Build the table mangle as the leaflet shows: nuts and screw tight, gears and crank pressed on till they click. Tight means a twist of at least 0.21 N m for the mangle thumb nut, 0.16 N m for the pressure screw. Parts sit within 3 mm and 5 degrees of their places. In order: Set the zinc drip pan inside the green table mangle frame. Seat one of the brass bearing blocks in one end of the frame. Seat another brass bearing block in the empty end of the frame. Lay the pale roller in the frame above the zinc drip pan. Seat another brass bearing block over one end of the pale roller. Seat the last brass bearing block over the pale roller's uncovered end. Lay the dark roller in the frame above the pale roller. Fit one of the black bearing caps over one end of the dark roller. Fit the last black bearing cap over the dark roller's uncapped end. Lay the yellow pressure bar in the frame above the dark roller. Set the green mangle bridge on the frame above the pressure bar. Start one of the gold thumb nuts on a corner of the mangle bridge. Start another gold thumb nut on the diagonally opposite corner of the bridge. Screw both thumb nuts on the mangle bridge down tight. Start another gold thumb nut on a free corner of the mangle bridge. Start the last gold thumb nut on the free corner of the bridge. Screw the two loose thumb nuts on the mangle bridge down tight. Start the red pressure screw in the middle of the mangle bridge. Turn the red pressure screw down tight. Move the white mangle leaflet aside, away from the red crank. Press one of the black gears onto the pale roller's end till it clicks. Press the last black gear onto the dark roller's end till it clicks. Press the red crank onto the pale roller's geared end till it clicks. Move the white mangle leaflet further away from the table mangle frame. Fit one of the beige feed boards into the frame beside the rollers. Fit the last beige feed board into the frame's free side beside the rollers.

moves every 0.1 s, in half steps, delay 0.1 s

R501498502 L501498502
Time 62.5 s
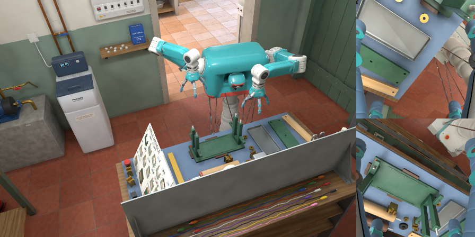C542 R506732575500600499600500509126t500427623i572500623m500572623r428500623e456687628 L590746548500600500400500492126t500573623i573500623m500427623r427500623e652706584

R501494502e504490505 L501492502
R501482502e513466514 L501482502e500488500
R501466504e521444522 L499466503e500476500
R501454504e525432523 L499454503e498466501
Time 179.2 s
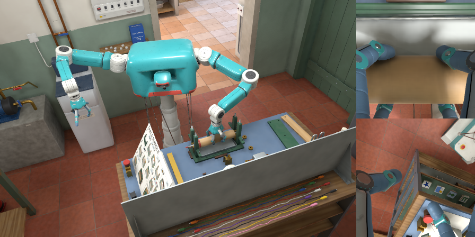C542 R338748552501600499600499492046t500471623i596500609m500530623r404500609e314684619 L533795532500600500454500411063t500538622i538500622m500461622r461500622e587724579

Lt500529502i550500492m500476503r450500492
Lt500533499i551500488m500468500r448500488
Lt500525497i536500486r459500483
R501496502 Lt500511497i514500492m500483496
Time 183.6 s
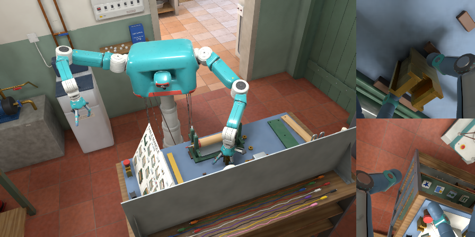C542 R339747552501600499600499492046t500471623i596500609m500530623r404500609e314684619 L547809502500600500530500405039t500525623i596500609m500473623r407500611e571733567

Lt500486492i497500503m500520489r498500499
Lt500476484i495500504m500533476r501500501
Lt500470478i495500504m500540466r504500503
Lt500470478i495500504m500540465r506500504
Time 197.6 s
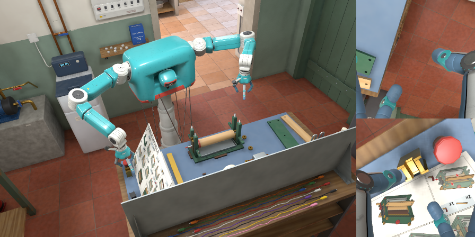C542 R403788489500600500584500555046t500471623i596500609m500530623r404500609e354703530 L581753591500600500401500510052t500533623i592500612m500467623r405500610e597704662

hold
R501496502
R501500502 L499498504
R497522499500508500500 L499498504
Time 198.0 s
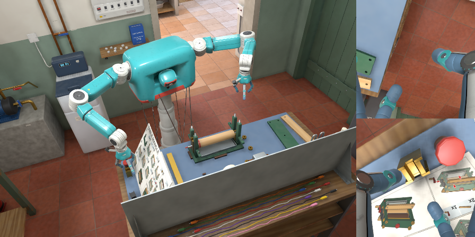C542 R403789489500600500584500555046t500471623i596500609m500530623r404500609e354703529 L581753591500600500401500511052t500533623i592500612m500467623r405500610e597704662

R495546498498516501500e512518492
R494554500498514501500
R498550501499508498500
R499546503
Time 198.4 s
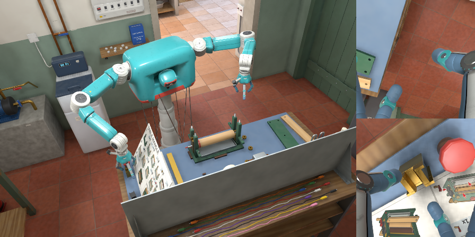C542 R402797488500600500588501548046t500471623i596500609m500530623r404500609e356707528 L581753591500600500401500511052t500533623i592500612m500467623r405500610e597704662

R499540503
R498524501
hold
hold
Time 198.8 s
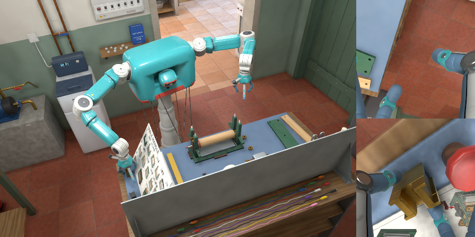C542 R402806489500600500588500547046t500471623i596500609m500530623r404500609e358712527 L581753591500600500401500511052t500533623i592500612m500467623r405500610e597704662

Rt500504500m500495500
Rt500512500m500488500
Rt500512500m500488500
Rt500504499m500494498
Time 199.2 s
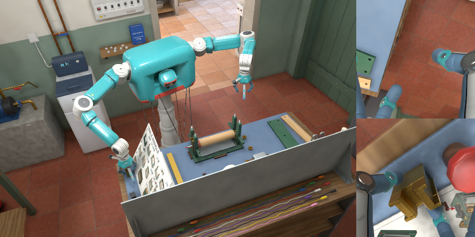C542 R402806489500600500588500547038t500475623i596500609m500526624r404500609e358712527 L581753591500600500401500511052t500533623i592500612m500467623r405500610e597704662

Rt500513492i498500501m500480489r502500501
Rt500523485i496500503m500468477r504500503
Rt500528481i494500505m500463471r506500505
Ri495500504m500464471r505500504
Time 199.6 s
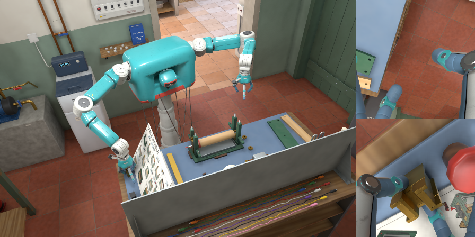C542 R402806489500600500588500547024t500481622i593500612m500519622r407500612e358712527 L581753591500600500401500511052t500533623i592500612m500467623r405500610e597704662

Rt500528481i495500503m500463470r504500503
Ri496500503m500462469r503500502
Rt500528480i496500503m500462468
R502492499t500529478m500460465
